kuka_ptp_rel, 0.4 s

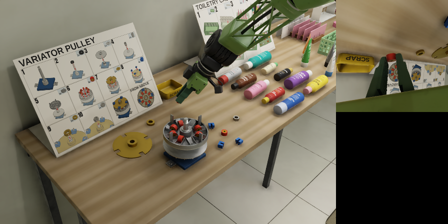R joints 15 52 84 52 31 -90, 1070 -161 845, 47 30 -83, -54 84 0, 18. Torso joints 567. Base. Camera 486 640 1495, 50 -64 -58, -79 -62 0

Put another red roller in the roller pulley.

PTP_REL {A1 -3.61, A2 -1.83, A3 -1.89, A4 -29.52, A5 5.55, A6 32.20}
GRIP(9.4)
